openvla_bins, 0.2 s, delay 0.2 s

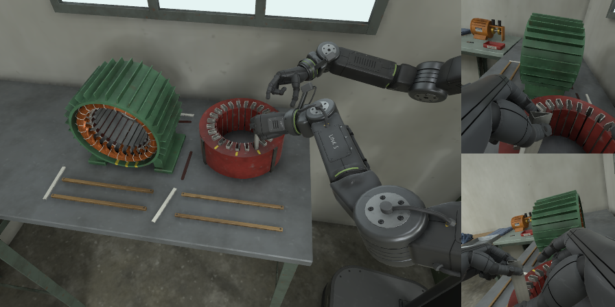R 139 -152 832, -29 94 -20, -95 -30 -3, 40, tips 13 3 105, 12 74 105, 5 37 63, -8 34 56, -18 33 50. L 73 -89 813, -24 -10 97, 96 -18 22, 0, tips 13 -34 104, 14 -47 105, 6 -36 57, -8 -35 51, -18 -34 46. Base. Camera 742, 0 -67 -75

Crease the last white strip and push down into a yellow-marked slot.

128 128 128 128 128 128 126 128 128 128 128 128 128 128 128 128 128 128 128 128 128 128 129 139 135 131 127 129 0 128 128 128 128 128 128 128 128 128 128 128 128 128 128 128 128 128 128
